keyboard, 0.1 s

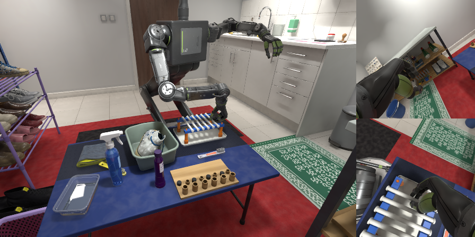R 210 532 991, -55 82 13, 82 50 27, 9, tips 15 34 125, 24 58 126, 6 58 126, -10 42 58, -22 41 52. L 584 184 1189, 11 92 -37, -24 39 89, 30, tips 15 -24 124, 21 -69 126, 4 -70 125, -13 -71 121, -27 -72 110. Base. Camera 631, 0 47 88, 100 0 0

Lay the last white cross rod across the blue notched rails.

R> z6 thumb 0 -2 0 index 0 2 0 middle 0 2 0
